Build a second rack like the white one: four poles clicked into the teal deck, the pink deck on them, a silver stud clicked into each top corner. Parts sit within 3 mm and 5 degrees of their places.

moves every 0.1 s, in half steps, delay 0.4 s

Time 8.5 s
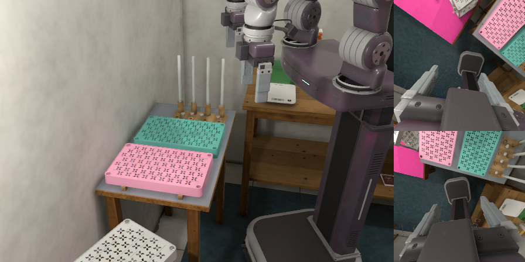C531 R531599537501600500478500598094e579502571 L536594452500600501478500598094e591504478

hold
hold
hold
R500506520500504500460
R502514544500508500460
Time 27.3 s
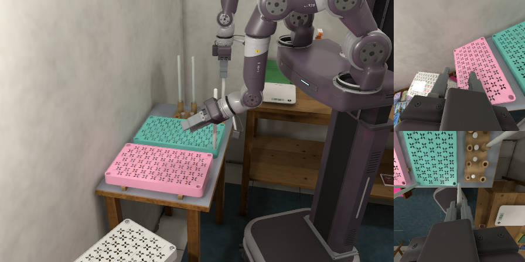C531 R527641588500600500504500600013e548518586 L491647500416553507541555573046e552549494

R501512478
R502516491
R502522497
R503530500
R500536500
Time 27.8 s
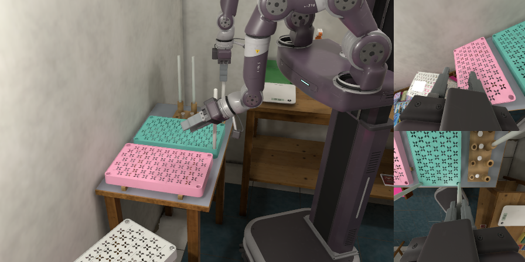C531 R526643583500600500504500600013e547519582 L491647500416553507541555573046e552549494

R503532500
R503522500
R503510500
hold
hold
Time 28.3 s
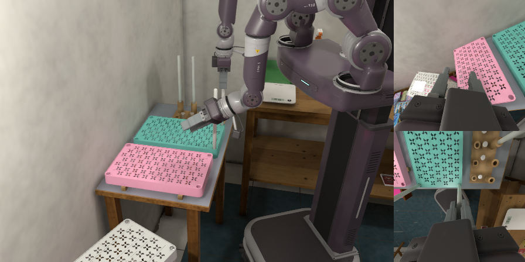C531 R526651582500600500504500600013e541525582 L491647500416553507541555573046e552549494

hold
R501512498
R503520500
R503522500
hold
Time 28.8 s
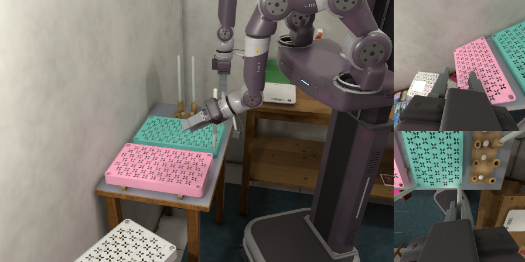C531 R526653582500600500504500600013e539527582 L491647500416553507541555573046e552549494

hold
hold
R501508498
R501496498e512498497
R500492500e514494498
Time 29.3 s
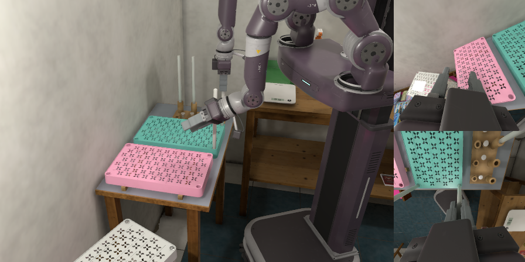C531 R526653582500600500504500600013e538527582 L491647499415553507541555573046e552549494

R503492500e508496499
Re503498500
hold
hold
hold
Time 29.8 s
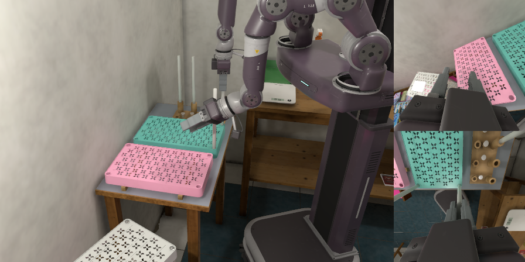C531 R526653582500600500504500600013e540527582 L491647500416553507541555573046e552549494

R501502498
R501504498
hold
hold
hold
R503500500500500500538
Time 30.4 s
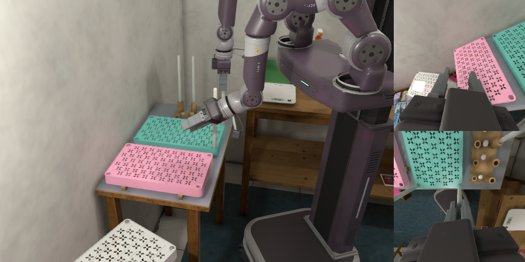C531 R526653582500600500504500600013e540527582 L491647500416553507541555573046e552549494

hold
hold
hold
R501490498
R503460500
R502428501
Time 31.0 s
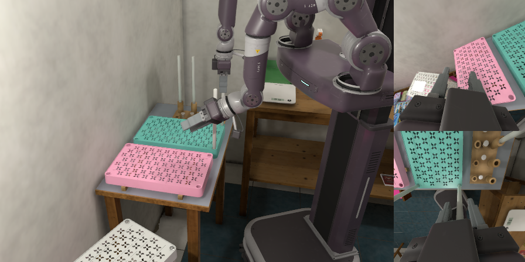C531 R526653582500600500504500600051e540527582 L491647500416553507541555573046e552549494

R503404500
R498396506502502501500
R481414529501512506500
R461440553500522510500
R443470577502528514500
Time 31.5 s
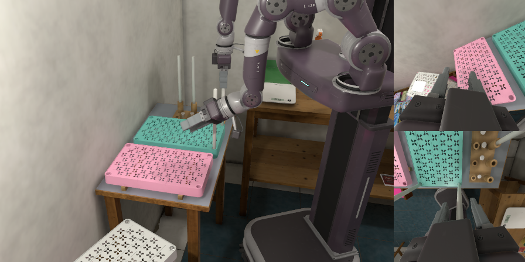C531 R526645582500600500504500600051e546521582 L491647500416553507541555573046e552549494

R435492588504528518500
R433500594506528519500
R431500596507526520500
R431498596509522522500
R435502591510520520500
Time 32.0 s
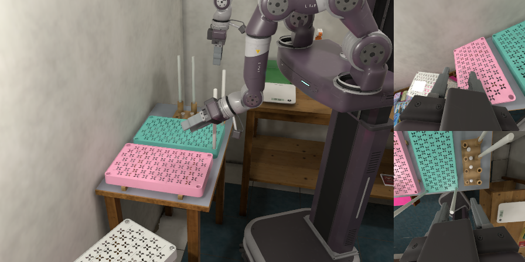C531 R518627592492600501517501599051e559510586 L491647500416553507541555573046e552549494

R446512577508516516500
R463518557506510512500
R483512530
hold
hold
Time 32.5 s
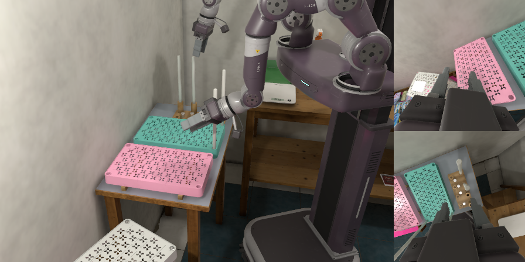C531 R500627617477597509538501593051e552516596 L491647500416553507541555573046e552549494

hold
hold
R500524500
R500552497
R500572497
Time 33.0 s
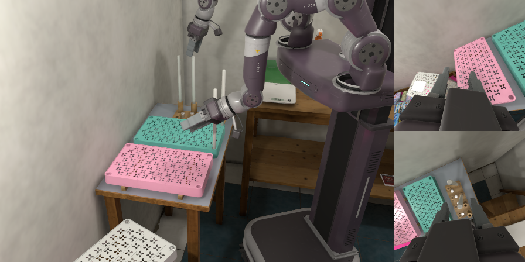C531 R495630624472595513542500591051e548519600 L491647500416553507541555573046e552549494

R501580498
R504572498
R504560498
R504542498
R504526498e481520509
